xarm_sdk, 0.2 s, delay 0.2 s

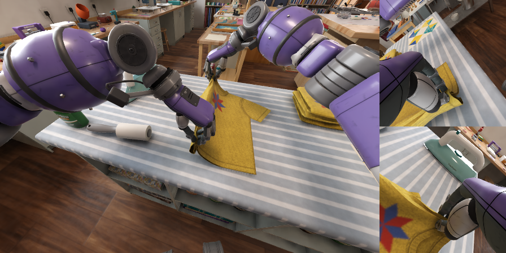R 678 -190 88, 4 0 -100, 40 92 1, 1, tips 17 42 122, 21 59 126, 4 59 125, -13 54 122. L 373 -55 92, -2 -3 -100, 40 92 -4, 0, tips 15 -44 122, 19 -58 125, 4 -55 124, -12 -52 122. Base. Head -9 49. Camera 187 -12 360, 65 -10 -75, -15 -99 0
right.set_servo_cartesian([678.4, -190.0, 88.4, 179.2, 2.4, 156.4])
right.set_gripper_position(11)
right.move_thumb(16.5, 42.4, 122.0)
right.move_index(21.5, 58.7, 125.6)
right.move_middle(4.5, 58.6, 124.6)
right.move_ring(-13.2, 53.7, 121.8)
left.set_servo_cartesian([373.4, -55.4, 92.4, -177.8, -0.3, 156.4])
left.set_gripper_position(0)
left.move_thumb(15.4, -43.5, 121.8)
left.move_index(18.9, -58.4, 124.6)
left.move_middle(4.3, -55.4, 124.1)
left.move_ring(-12.4, -52.2, 122.0)
base.move(0.0, 0.0, 0.0)
head.move(-8.7, 48.8)

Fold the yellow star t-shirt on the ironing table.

right.set_servo_cartesian([678.5, -189.5, 124.8, 176.8, 4.1, 156.3])
right.set_gripper_position(0)
right.move_thumb(20.6, 76.4, 101.8)
right.move_index(19.4, 33.1, 113.5)
right.move_middle(4.6, 47.1, 119.3)
right.move_ring(-12.8, 52.7, 121.5)
left.set_servo_cartesian([373.3, -55.2, 127.4, -172.8, -0.4, 156.3])
left.move_thumb(21.1, -75.9, 102.7)
left.move_index(19.6, -35.6, 114.3)
left.move_middle(4.8, -45.4, 118.9)
left.move_ring(-12.4, -52.4, 122.0)
base.move(0.0, -0.2, 0.0)
head.move(-8.5, 48.6)
